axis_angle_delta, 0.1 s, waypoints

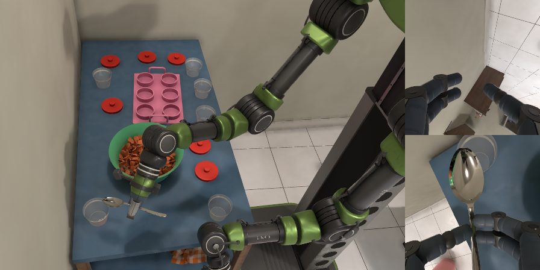R 680 77 907, 26 5 -97, -33 -93 -14, 0, tips 0 -8 127, 12 9 130, -12 9 130. L 516 381 784, 45 69 -57, -86 17 -47, 30, tips 0 24 145, 12 -23 147, -12 -23 147. Base. Camera 674 610 1839, -20 -64 -75, -98 18 11

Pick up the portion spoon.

right position: 4.1 0.4 4.3; rotation: 0.46 -0.23 -0.86 20.0; gripper: 0.0; thumb: 0.0 1.5 -0.9; index: 0.0 -1.5 -1.0; middle: 0.0 -1.5 -0.9
left position: 4.7 -11.8 6.3; rotation: 0.24 -0.96 0.11 31.2; gripper: 2.9; thumb: 0.0 0.0 0.1; index: 0.0 0.0 0.0; middle: 0.0 0.0 0.0
base: 0.0 0.0 0.0
